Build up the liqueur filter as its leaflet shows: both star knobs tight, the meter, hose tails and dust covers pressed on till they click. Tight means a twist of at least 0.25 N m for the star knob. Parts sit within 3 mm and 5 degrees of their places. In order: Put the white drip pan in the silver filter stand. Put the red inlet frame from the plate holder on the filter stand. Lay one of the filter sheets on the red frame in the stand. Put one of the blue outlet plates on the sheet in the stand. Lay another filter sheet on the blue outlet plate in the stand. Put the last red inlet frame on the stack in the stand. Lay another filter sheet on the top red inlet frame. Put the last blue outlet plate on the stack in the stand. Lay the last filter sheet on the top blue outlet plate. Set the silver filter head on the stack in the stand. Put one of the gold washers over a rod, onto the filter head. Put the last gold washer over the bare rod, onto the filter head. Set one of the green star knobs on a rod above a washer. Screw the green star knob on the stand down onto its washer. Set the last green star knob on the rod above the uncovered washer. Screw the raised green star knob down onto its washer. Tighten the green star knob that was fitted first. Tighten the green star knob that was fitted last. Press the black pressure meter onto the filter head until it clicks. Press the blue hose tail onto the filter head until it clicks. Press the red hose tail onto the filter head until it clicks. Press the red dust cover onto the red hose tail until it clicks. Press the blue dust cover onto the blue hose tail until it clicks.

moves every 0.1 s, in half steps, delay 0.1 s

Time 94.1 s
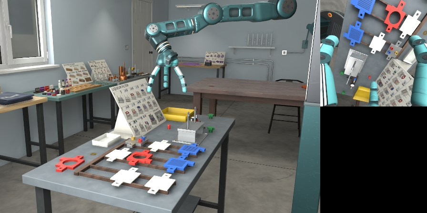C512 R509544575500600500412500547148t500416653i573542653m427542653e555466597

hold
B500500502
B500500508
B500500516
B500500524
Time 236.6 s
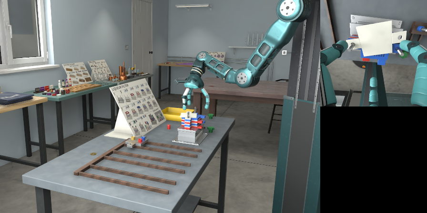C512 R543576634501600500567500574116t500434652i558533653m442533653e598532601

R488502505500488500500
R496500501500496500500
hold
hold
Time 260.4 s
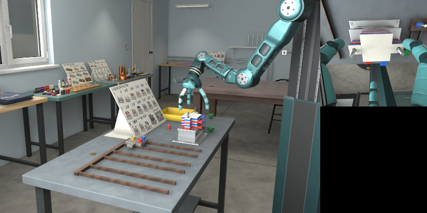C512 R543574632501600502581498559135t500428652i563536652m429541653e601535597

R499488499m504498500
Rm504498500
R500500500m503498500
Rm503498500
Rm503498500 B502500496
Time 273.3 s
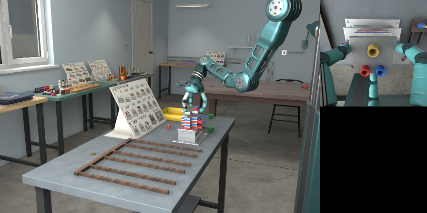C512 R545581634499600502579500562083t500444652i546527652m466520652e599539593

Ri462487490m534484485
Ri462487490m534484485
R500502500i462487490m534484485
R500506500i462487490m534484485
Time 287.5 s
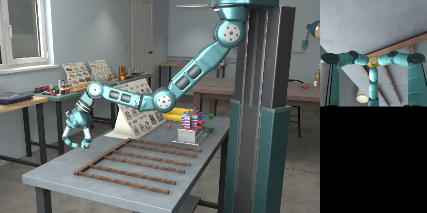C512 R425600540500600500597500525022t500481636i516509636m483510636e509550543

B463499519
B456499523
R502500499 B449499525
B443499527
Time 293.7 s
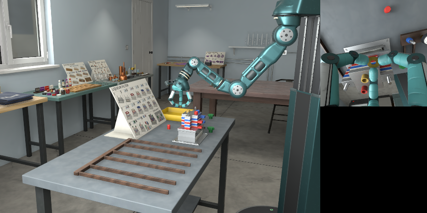C512 R531580644499600501586500551022t500481636i516509636m484509636e603556642

R533492375498442499500
R528502397499452497500
R520506424499464497500
R511506458496480498500
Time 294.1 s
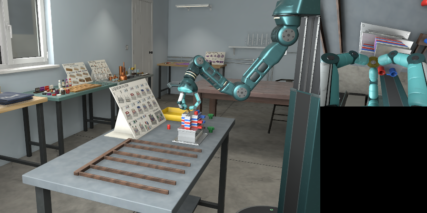C512 R537580622499600501563499578022t500481636i516509636m484509636e604557634

Ri497497498m503497498
R500500500498500499500i497497498m503497498
Ri497497498m503497498
R500500500i497497498m503497498
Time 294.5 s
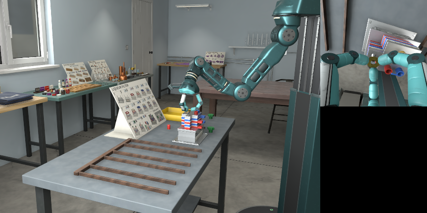C512 R537580620500600500561500579022t500481636i516509636m484509636e604557634

R500504500i497497498m503497498
R499510502500498500500i497497498m503497498
R501512503i497497498m503497498
R502512501i497497498m503497498
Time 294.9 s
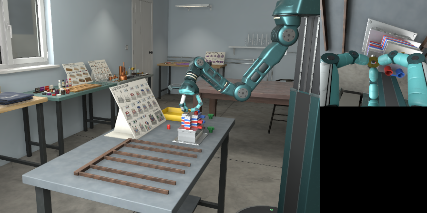C512 R537582620500600500560500580022t500481636i516509636m484509636e604557634

R500512500i497497498m503497498
R498510499i497497498m503497498
R500510500i497497498m503497498
R500512500i497497498m503497498
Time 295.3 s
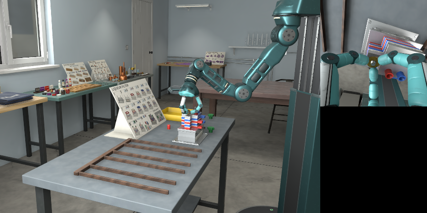C512 R537584620500600500560500580022t500481636i516509636m484509636e606558634

R500512500i497497498m503497498
R500510500i497497498m503497498
R500506500i497497498m503497498
Ri497497498m503497498
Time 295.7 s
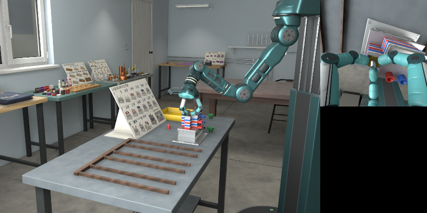C512 R537586620500600500560500580022t500481636i516509636m484509636e607559634

Ri497497498m503497498
Ri497497498m503497498
Ri498497498m503497498
Rt500501499i499499499m501499499
Rt500499500i501500500m499500500
Ri501501500m499501500
Rt500497500i502501500m498501500
Rt500497500i503502500m497502500
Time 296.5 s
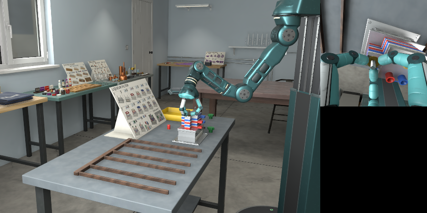C512 R537586620500600500560500580023t500480636i517510636m483510636e607559634

hold
hold
hold
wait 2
R500484500
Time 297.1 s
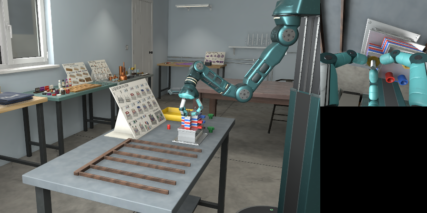C512 R537586620500600500560500580029t500477636i520511636m480511636e607559634

R500462500i501500500
R500444500
R500436500
R500444500
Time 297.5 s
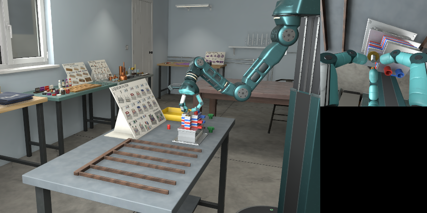C512 R537579620500600500560500580030t500477636i520512636m480511636e604557634

R500458500
R500476500
hold
hold
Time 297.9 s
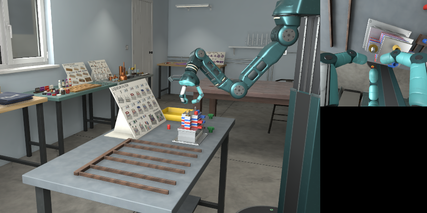C512 R537570620500600500560500580030t500477636i520512636m480511636e600554634

hold
B502500497
B508500489
B518500475
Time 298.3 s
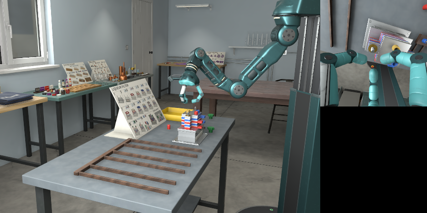C512 R536570622500600500561500579030t500477636i520512636m480511636e598554635

B528499462
B537498450
R492504503 B544498441
B549497434
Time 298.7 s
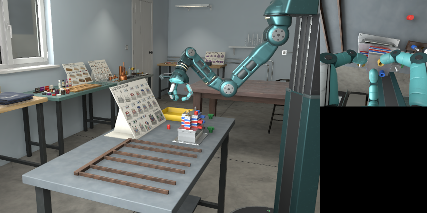C512 R523570636500600500570500571030t500477636i520512636m480511636e589554641

B553497427
R501500502500502500500 B555496424
B555496425
B552497428
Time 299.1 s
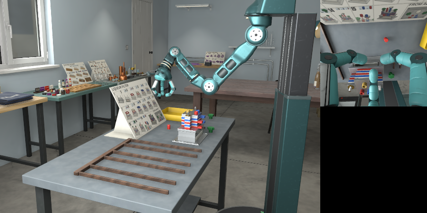C512 R502570671500600500586500551030t500477636i520512636m480511636e565554661

B548497435
B542498442
B534498453
B525499465
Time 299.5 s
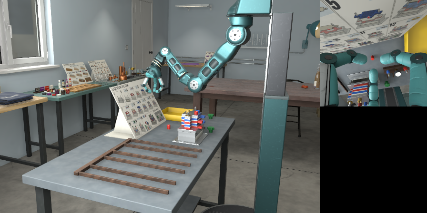C512 R491571698500600500593500536030t500477636i520512636m480511636e552554677

B515499479
R502498496
R501496494
R503496494
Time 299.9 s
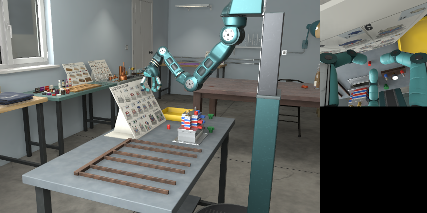C512 R490570703500600500594500533030t500477636i520512636m480511636e549554680

R502498498500498500500
hold
R498502502500500500500
hold
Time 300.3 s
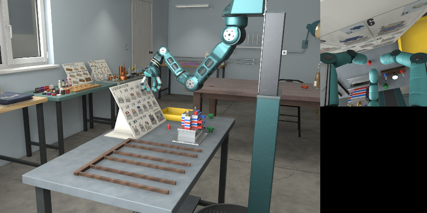C512 R490570703500600500594500533030t500477636i520512636m480511636e550554680

hold
R503474508500504500500
R500448524500512500500
R501426548500524500500
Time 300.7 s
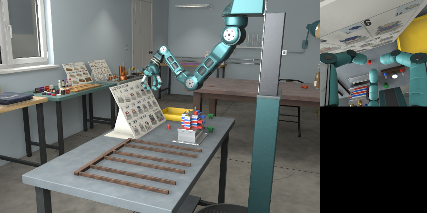C512 R491565705500600500596500529030t500477636i520512636m480511636e548551682

R503420572500536500500
R504436598500548500500
R505464616500558500500
R506494626500564500500
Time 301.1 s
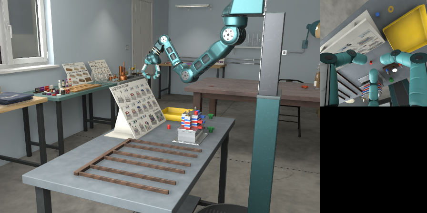C512 R491552724500600500600500496030t500477636i520512636m480511636e544541693

R504522624502562500500
R504564600502548500500
R503600570502534500500
R502622542502522502500
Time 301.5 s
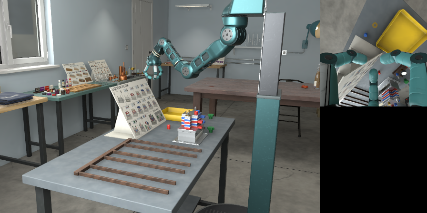C512 R492563746500600499592499461030t500477636i520512636m480511636e547540699

R500630522504514502500
R501634514502508500500
R499634514502506500500
R499626514502506502500
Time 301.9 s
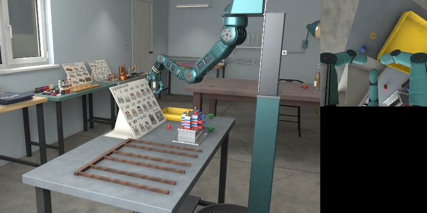C512 R492590750501600499589499454030t500477636i520512636m480511636e552546696

R501612512502506502500
R501586508502506502500
R500558504
R500530500
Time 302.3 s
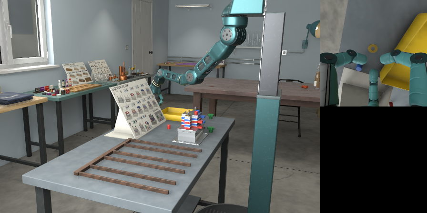C512 R492609752500600499587500450030t500477636i520512636m480511636e552546696

hold
hold
hold
R500522500
